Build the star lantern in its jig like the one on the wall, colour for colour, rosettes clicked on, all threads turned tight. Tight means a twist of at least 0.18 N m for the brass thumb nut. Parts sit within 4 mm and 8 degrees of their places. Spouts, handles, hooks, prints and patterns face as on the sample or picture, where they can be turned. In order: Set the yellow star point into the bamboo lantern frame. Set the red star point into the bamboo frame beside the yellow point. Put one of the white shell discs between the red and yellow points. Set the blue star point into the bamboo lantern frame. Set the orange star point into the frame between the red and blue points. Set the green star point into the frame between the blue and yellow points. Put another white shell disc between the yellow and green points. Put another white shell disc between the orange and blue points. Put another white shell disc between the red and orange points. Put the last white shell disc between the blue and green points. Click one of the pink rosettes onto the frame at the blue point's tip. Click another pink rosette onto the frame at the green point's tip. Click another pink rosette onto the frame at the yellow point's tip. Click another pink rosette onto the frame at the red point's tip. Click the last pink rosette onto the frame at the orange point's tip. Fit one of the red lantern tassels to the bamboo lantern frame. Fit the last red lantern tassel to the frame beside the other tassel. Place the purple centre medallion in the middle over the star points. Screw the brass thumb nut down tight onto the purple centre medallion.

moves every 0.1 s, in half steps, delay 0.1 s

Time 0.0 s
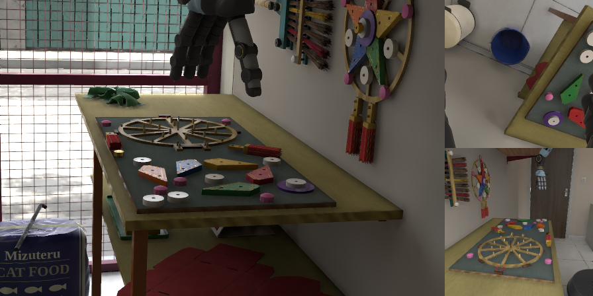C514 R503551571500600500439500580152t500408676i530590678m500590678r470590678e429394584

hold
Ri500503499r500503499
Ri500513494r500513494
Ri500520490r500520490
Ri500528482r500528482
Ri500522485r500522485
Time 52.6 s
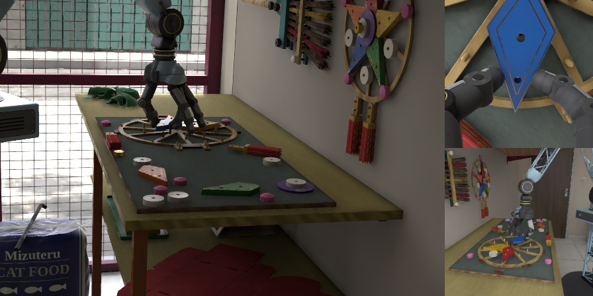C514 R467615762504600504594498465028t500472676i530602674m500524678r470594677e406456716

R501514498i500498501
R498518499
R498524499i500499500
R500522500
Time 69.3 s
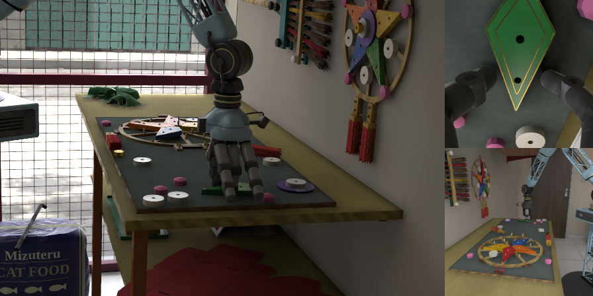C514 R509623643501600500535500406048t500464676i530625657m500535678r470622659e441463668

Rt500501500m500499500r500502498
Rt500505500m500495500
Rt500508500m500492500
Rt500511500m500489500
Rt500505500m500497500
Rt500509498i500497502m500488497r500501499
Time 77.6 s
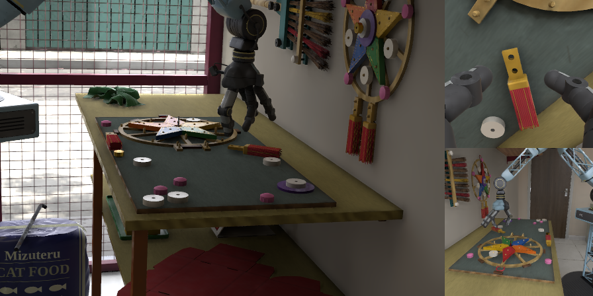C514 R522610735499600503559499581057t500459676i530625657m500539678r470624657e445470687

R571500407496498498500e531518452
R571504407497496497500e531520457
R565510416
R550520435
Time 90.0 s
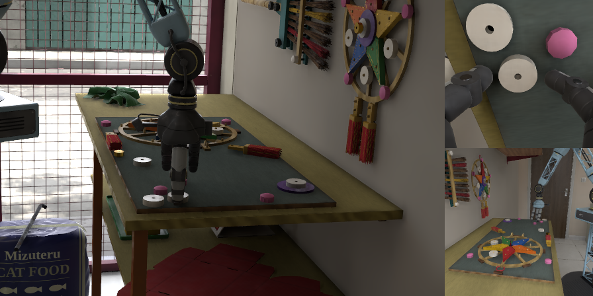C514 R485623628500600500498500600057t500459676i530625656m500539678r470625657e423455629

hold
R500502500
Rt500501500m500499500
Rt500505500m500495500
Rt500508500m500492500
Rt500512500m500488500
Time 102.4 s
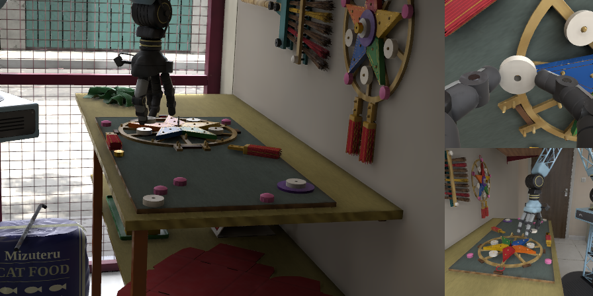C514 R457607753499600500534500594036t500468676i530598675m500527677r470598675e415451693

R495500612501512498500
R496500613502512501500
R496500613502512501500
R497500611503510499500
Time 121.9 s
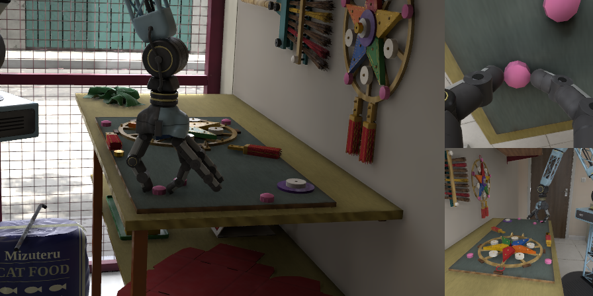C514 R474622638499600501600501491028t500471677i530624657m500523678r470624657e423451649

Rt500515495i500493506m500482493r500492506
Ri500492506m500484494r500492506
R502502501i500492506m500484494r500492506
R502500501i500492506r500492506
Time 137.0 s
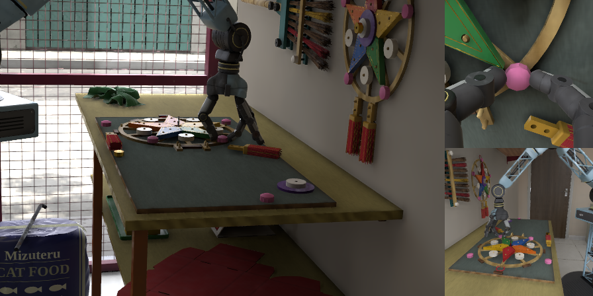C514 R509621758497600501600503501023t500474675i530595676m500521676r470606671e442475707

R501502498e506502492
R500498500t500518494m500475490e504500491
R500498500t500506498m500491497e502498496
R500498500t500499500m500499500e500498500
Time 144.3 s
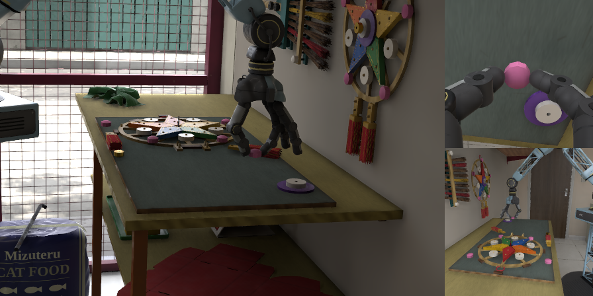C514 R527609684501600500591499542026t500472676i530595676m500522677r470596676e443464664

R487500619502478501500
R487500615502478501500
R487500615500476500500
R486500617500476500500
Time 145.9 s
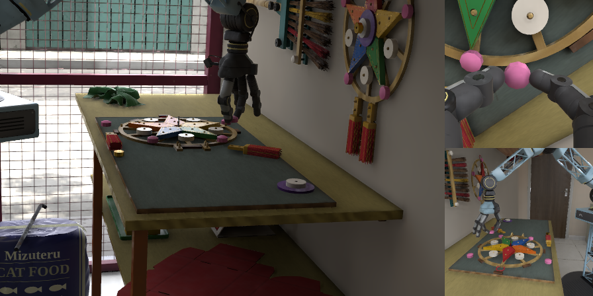C514 R515609779500600501546500589026t500472676i530595676m500522677r470595676e449482707

R486502617501478498500t500507498
R487508604501480498500
R489516590500486500500m500491497
R494528561502492501500t500508498m500489496
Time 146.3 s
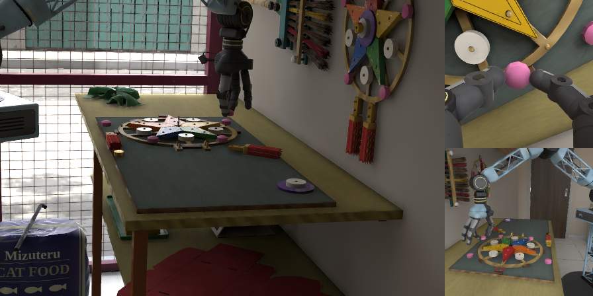C514 R513610802500600500532500595026t500473676i530595676m500522678r470595676e450492720

R497536531503496499500m500488496
R500526509t500509498m500487496
R499510502
hold
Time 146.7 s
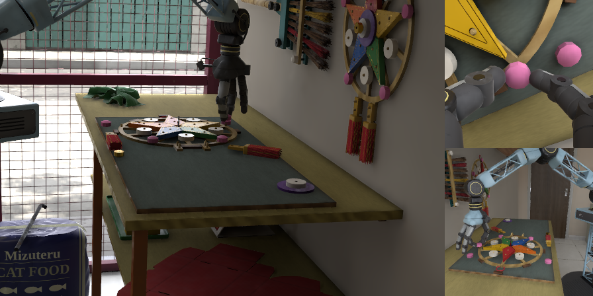C514 R512616808500600501530499595025t500473676i530595676m500522678r470595676e451496723

R501500498500500500500t500506498i500499500m500491497
Rt500505498m500492497
Ri500501500
R498502499497500501500i500501500
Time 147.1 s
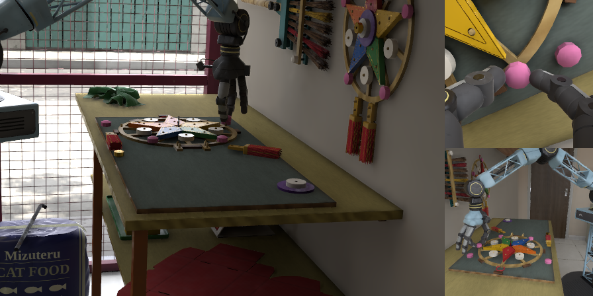C514 R512616808500600501530499595026t500473676i530594676m500522678r470595676e451496723

R499506502496500500500m500493498
R499512502496500500500
R499514502
R500514500
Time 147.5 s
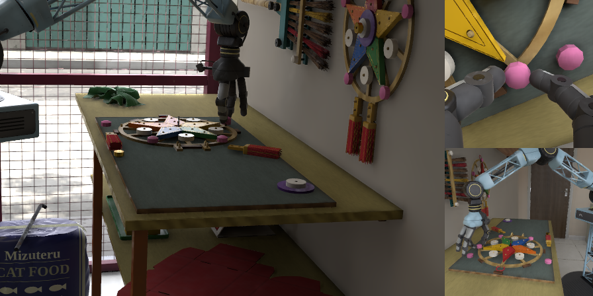C514 R512618808500600498530502595026t500473676i530595676m500522678r470595676e451498725

R500514500
R500512500
hold
hold
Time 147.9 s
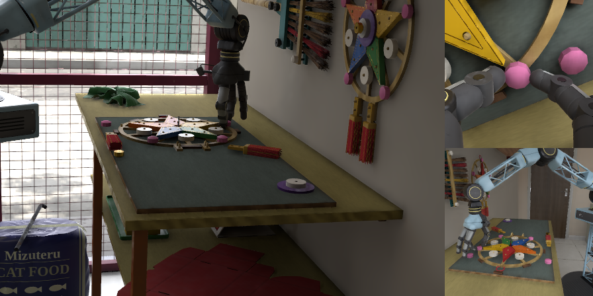C514 R512620808500600498530502595026t500473676i530595676m500522678r470595676e451499726

hold
R500508500t500508498i500502499m500488496r500502499
R500514500t500511497i500501499m500485495r500501500e508508497
R500518500m500484495
R500520500t500514495i500499500m500481493r500499500
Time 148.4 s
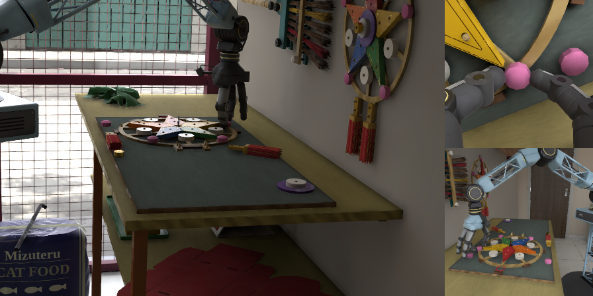C514 R512621808500600498530502595025t500473676i530596675m500521677r470596676e452500725

R500520500t500516494m500478491
Rt500518494i500499501m500475490r500499500
R500512500t500521493m500472488
R500504500t500523492m500469486
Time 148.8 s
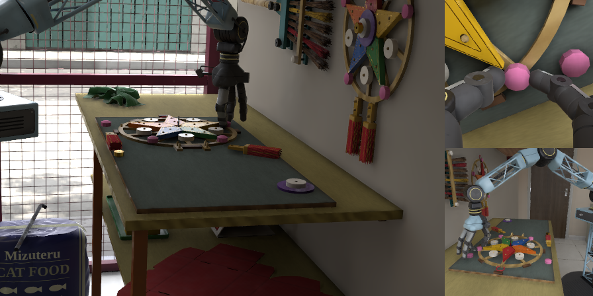C514 R512621808500600498530502595024t500473675i530595676m500520677r470595676e452500725

R501500498t500524491m500467485
R501494498t500518494m500475490
Rt500506498m500491497
R500496500t500499500m500499500
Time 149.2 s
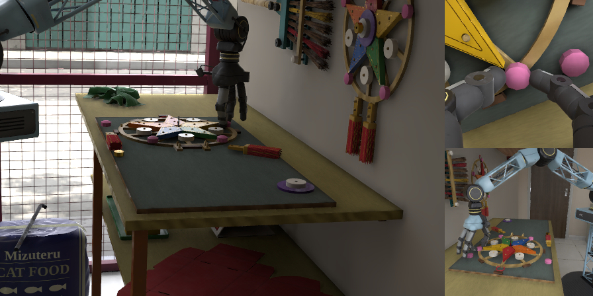C514 R512621808500600498530502595024t500473675i530595676m500521677r470595676e452500725

Rt500499500m500500499
Rt500499500m500500499
Rt500499500m500500499
Rt500497500m500502500
Rm500502500
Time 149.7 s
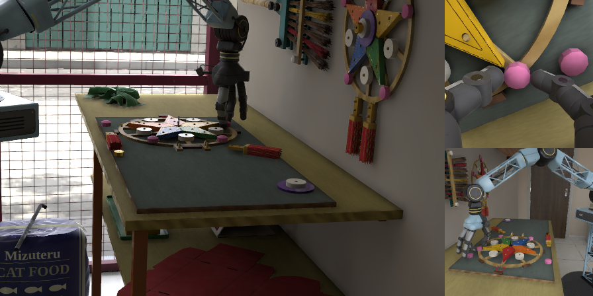C514 R512620808500600498530502595032t500469676i530595676m500524677r470595676e452500725

hold
Ri500513493m500503500r500512494
R500498500i500519489m500504501r500517491
R500484500t500498500i500520488m500506501r500517490
R501468503500498500500i500518488m500505501r500516489
R500458513500488500500t500498500i500512491r500513490
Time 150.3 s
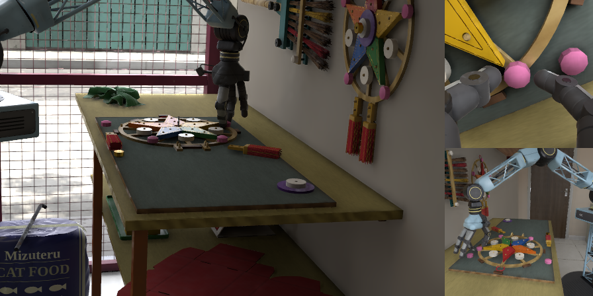C514 R512618808500600498530502595038t500468676i530614666m500529678r470611667e451498725

R502462529502476501500i500508494m500502500r500510492
R501478545502468501500i500503497r500506495
R503492552502466501500
R502502554502466501500
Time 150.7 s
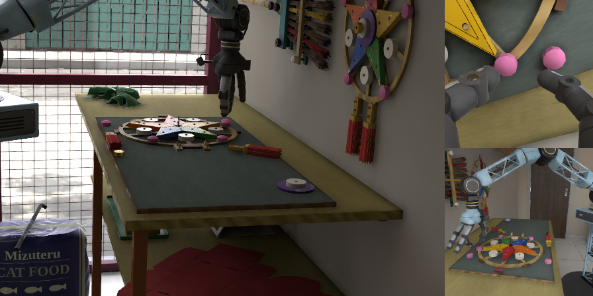C514 R512612815500600499513501599041t500466676i530623658m500531678r470623658e452502727

R501504551503468499500r500501499
R500512538503476499500
R501518522501484498500
R500516509
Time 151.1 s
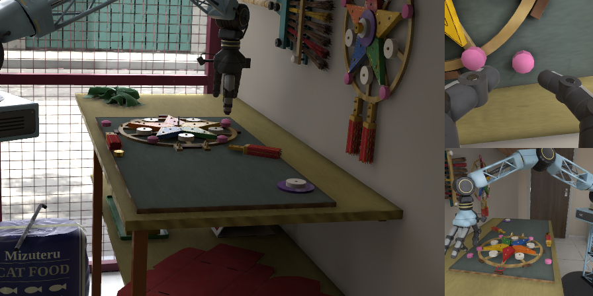C514 R512614824499600500493500600042t500466676i530624657m500531678r470624657e452509732

hold
hold
hold
hold
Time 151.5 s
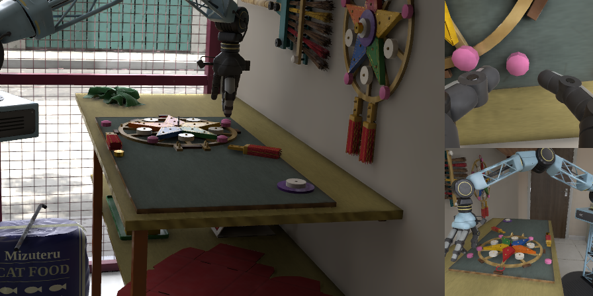C514 R512615825500600500491500600042t500466676i530624657m500531678r470624657e452509733

R500512500
R500524500
R500532500
R500530500
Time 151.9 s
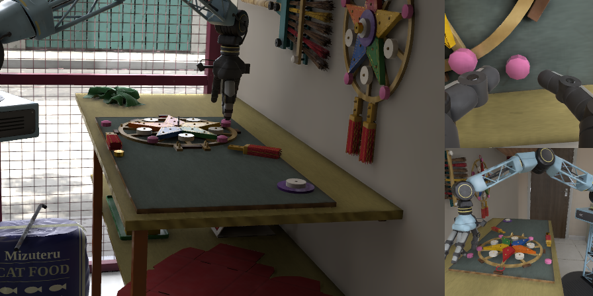C514 R512619825500600500491500600042t500466676i530624657m500531678r470624657e453511733

R500524500
R501518498
R501508498
hold
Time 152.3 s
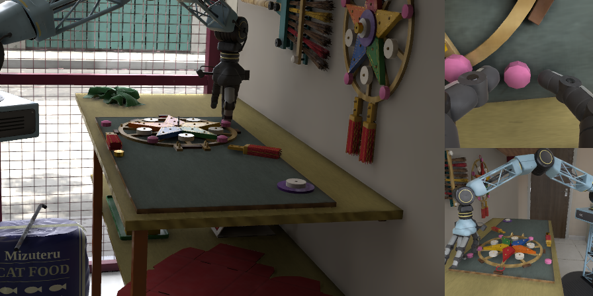C514 R512622825500600500491500600042t500467676i530624657m500532678r470624657e453513734

R500504500t500501500m500499500
Rt500504500m500495500
Rt500508500m500492500
Rt500511500m500488500
Rt500511500m500488500
Rt500502499m500494498r500500501
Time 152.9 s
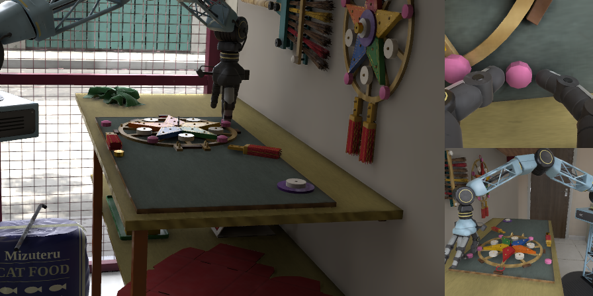C514 R512622825500600501491499600029t500475676i530624657m500527679r470624657e453512734

Rt500506498i500494505m500486496r500496504
Rt500510496i500493506m500479492r500493506
Ri500492506m500480493r500493506
Rt500511496i500492506r500492506
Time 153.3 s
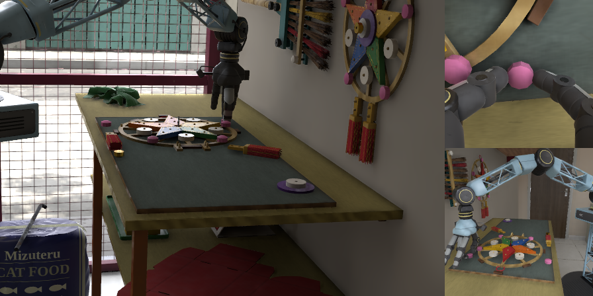C514 R512622825500600501491499600025t500476675i530618662m500524678r470619662e453513734

R501500498i500492506r500492506
R501482498i500492505r500492506
R499458497i500492505r500492505
R489422499500508500500i500492505m500482494r500492505
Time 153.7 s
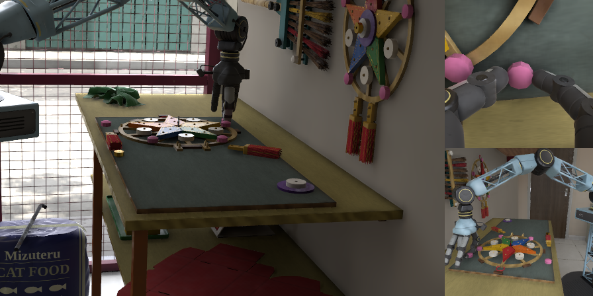C514 R512619824500600500491500600025t500476675i530608669m500524677r470610668e453511733

R478402501500518500500i500492505r500492505
R452404504500524500500i500492505r500492505e468430483
R426422503500526500500i500492504r500493504
R403450504499528502500
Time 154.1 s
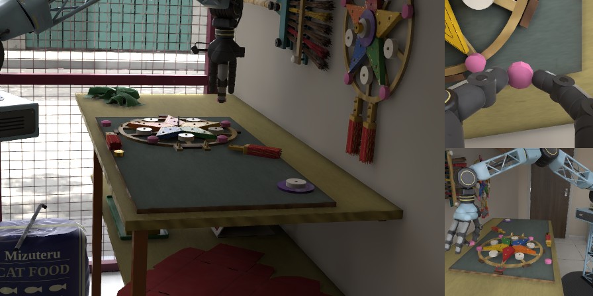C514 R503601825501600501506499600024t500476675i530599674m500524677r470601674e446497730

R390476504499528502500
R386496504499526502500i500497501
R386504504499526502500
R395518502499526502500
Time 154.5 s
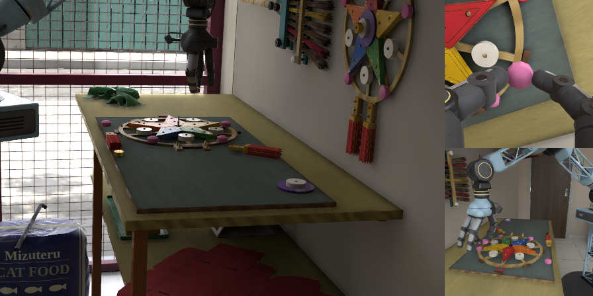C514 R481598826500600501525499597024t500476675i530595676m500524677r470599675e435484729

R411536503500524500500
R437556502500520500500
R462564502499518502500
R481564502499512502500
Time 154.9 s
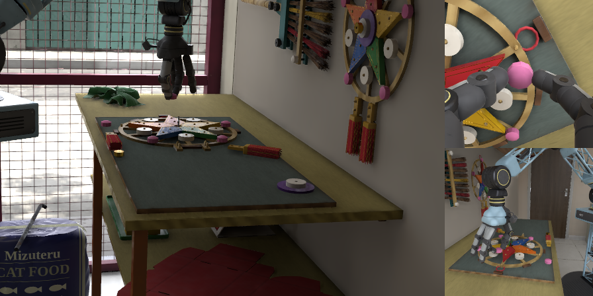C514 R466608826500600500540500592024t500476675i530594676m500524677r470599675e429482733

R494554499502508501500
R498530499
R501512498500500500500
hold
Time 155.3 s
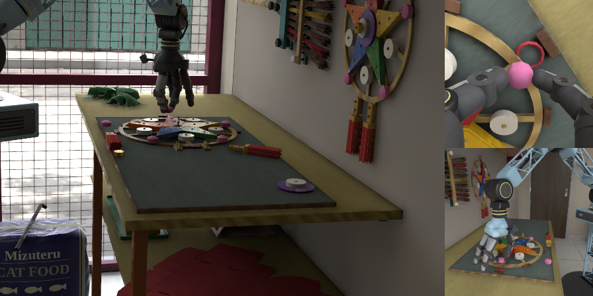C514 R466616826500600501543499590024t500476675i530594676m500524677r470599675e430484735

hold
hold
hold
R498504499497500501500
R496508498493500501500
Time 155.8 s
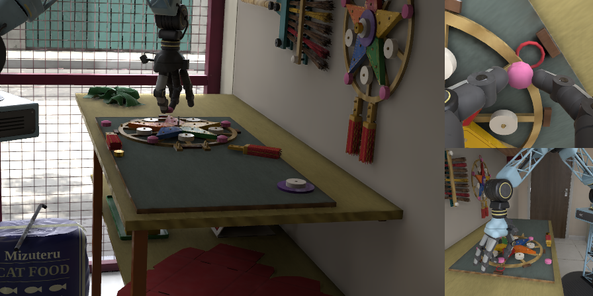C514 R466616826500600500543500590024t500476675i530594676m500524677r470599675e430485735

R498514499
R500514500497500501500
R501516498
R501516498
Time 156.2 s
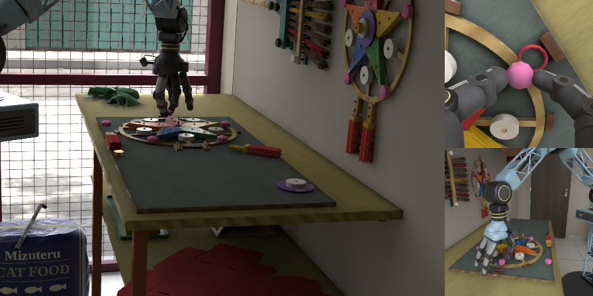C514 R465619826499600497543503590024t500476675i530594676m500524677r470599675e431487737

R500512500
hold
hold
hold
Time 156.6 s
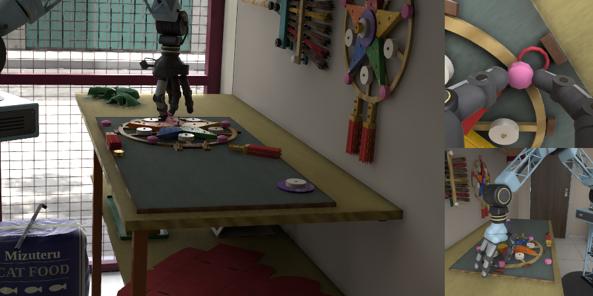C514 R465620826499600497543503590024t500476675i530594676m500524677r470599675e431488738

R500506500t500518494i500502499m500473490
R500512500t500522491m500467486
R500518500i500501500
R500522500t500523491m500467486r500499500
Rt500522491i500499501
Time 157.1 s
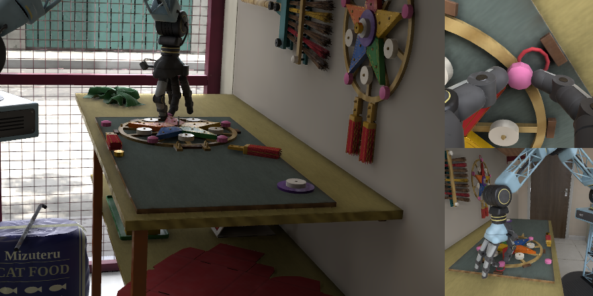C514 R465621826499600497543503590023t500477675i530596676m500523677r470598675e431488738

Rm500466484r500499500
R500514500r500498501
R500508500
R500502500
R500498500t500516494m500474490r500499500
R500498500t500506498m500491497r500500499
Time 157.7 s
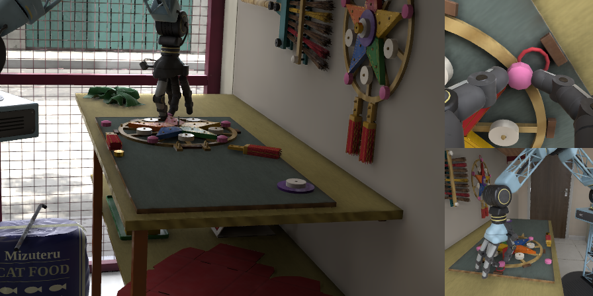C514 R465621826499600497543503590023t500477675i530595677m500523677r470596676e431488738

Rt500499500m500500501r500501499
Rm500501500
Rt500499500r500501500
Rm500500499
Rt500497500m500502499
hold
Rt500497500
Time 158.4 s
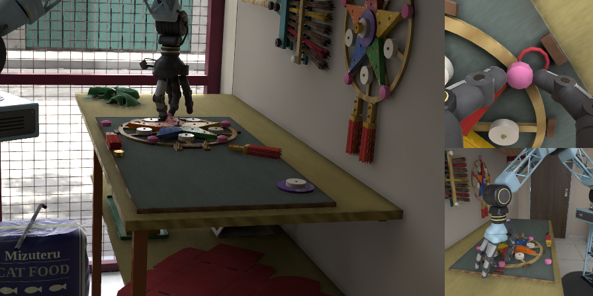C514 R465621826499600497543503590031t500472675i530595677m500527677r470596676e431488738

Ri500509496m500501500r500508496
R500496500t500497501i500517491m500502501r500516491
R500480500t500495501i500517490m500504501r500517490
R495462496500498500500i500513491r500516489
R475454482500486500500i500510492r500514490e492464470
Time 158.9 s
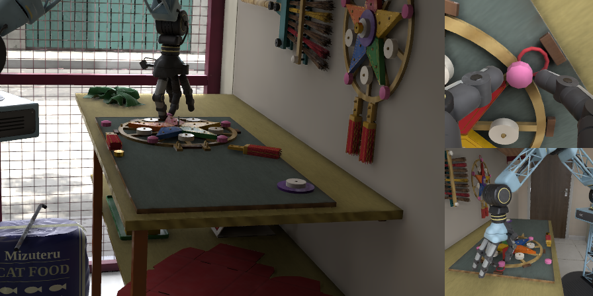C514 R465618826499600497543503590037t500469676i530611668m500530678r470612667e430486737

R453458467502474501500t500498500i500512491r500510492
R438470458502468501500m500501500r500506495
R431484455502464501500i500506495r500503497
R429496454502464501500
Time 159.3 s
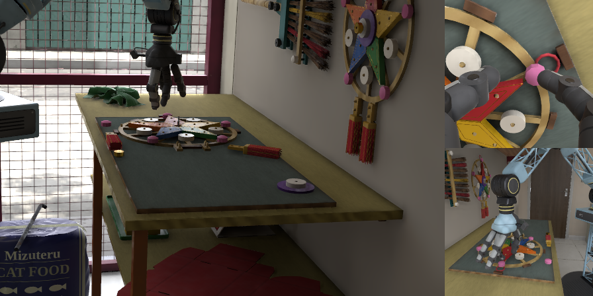C514 R456611819500600498526502597041t500467676i530623659m500531678r470623658e426476728

R431500455501464503500
R431498455499464502500i500501499
R431500455499462502500
R429500454502462501500
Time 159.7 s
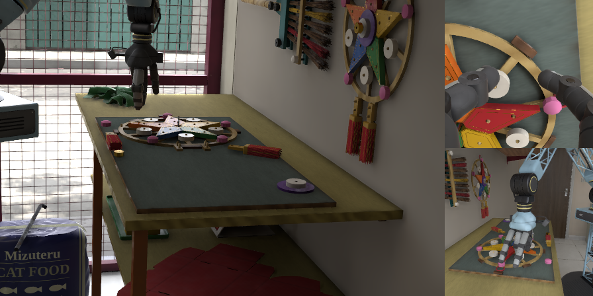C514 R441611810500600499500501600042t500466676i530624657m500532678r470624657e422468722

R430502452502464501500
R431504455500464500500
R434510456499466502500
R452518467499474502500
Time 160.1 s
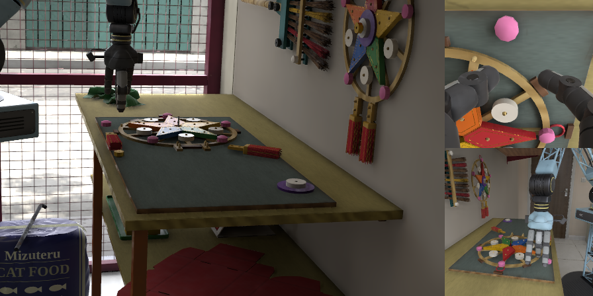C514 R427611801500600500473500596042t500466676i530625657m500532678r470624657e418462717

R468524479499486502500
R484518491500494500500
hold
hold
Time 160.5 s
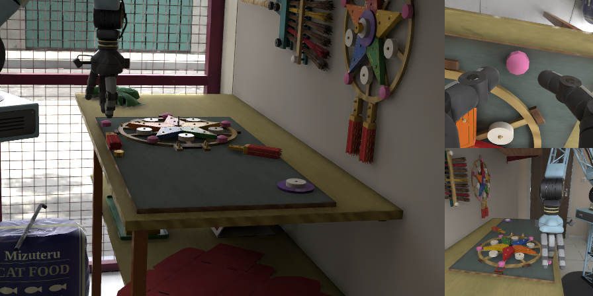C514 R421615797500600500464500593042t500466676i530625657m500532678r470624657e417462717

hold
hold
R500512500
R502526501
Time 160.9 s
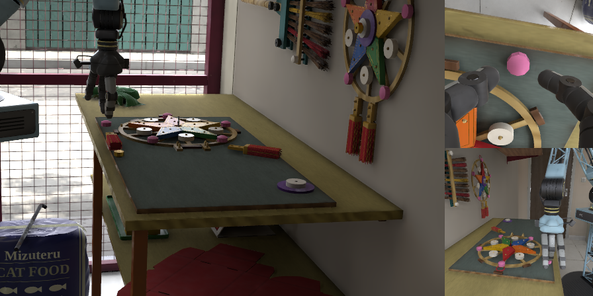C514 R421615797500600500464500593042t500466676i530625657m500532678r470624657e418462717

R501534503
R499530502
R498522499
R501518498
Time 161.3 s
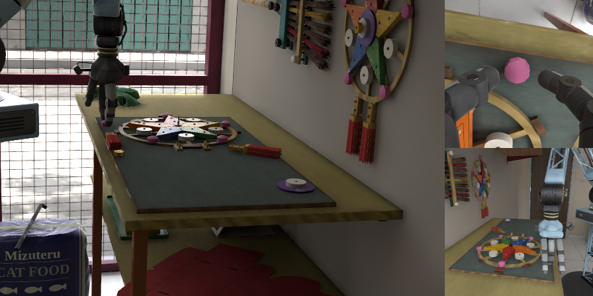C514 R421621797500600500464500593042t500466676i530625657m500532678r470624657e419465721

hold
hold
Rt500503500m500497500
Rt500507500m500493500
Rt500510500m500490500
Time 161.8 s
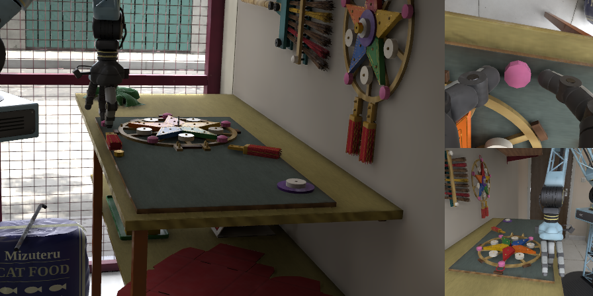C514 R421623797500600500464500593040t500467676i530625657m500531678r470624657e419466722

Rt500512500m500488500
Rt500504499m500496499
Rt500510497i500494505m500490496r500495504
Rt500514495i500493506m500484493r500493506
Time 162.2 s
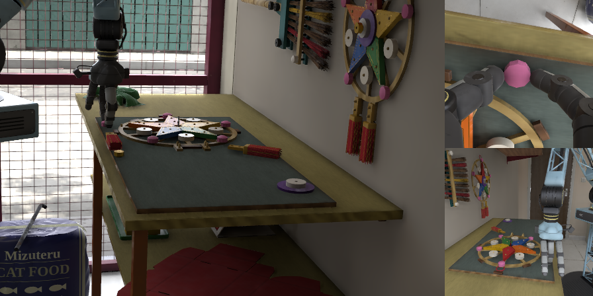C514 R422622796500600499464501593027t500471676i530624658m500522677r470624658e419466722

Rt500515495i500493506m500483494r500492506
Ri500492506m500485495r500492506
Ri500492506r500492506
R499492502i500492506r500492505e509498491
